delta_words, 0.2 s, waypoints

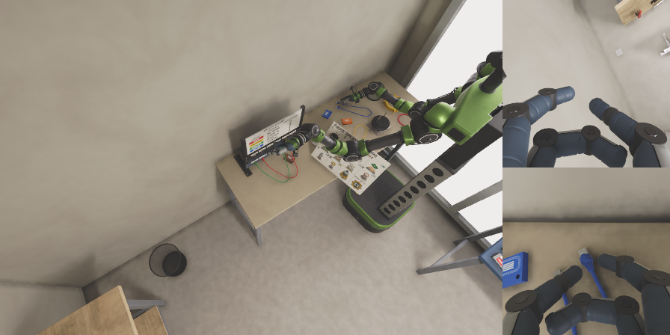R 623 1674 1383, -64 73 23, 62 32 72, 0, tips 0 -13 146, 12 21 147, -12 -22 98. L 40 1190 681, -94 27 -20, 4 -52 -85, 0, tips 0 12 145, 12 -21 147, -12 22 97. Base. Camera 2552, -4 89 45, 100 5 0

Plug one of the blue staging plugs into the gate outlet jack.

R left 8 down 12 away 4 tipaway 0t500500500i500500500m500500499 L right 0 tipaway 0t500500500i500500500m500500500 B500500500
